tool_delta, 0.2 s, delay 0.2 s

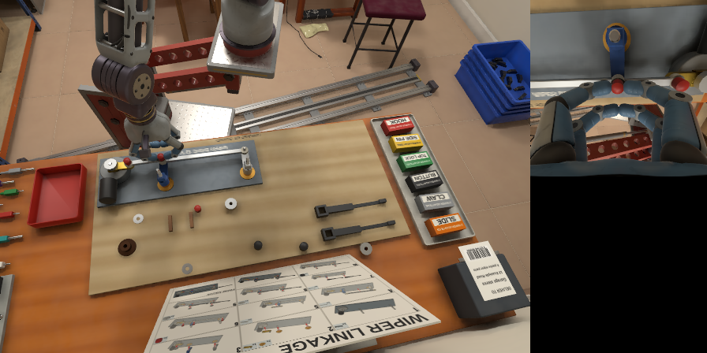R -228 652 393, 0 100 0, -99 0 -17, 13, tips 18 -15 132, 18 14 131, -18 7 131, -18 -7 132. Base. Camera 1508, 5 89 45, 100 -5 0

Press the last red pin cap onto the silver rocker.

R553467457500501562512t500493499i500508500m500512500r500488500 B500500500
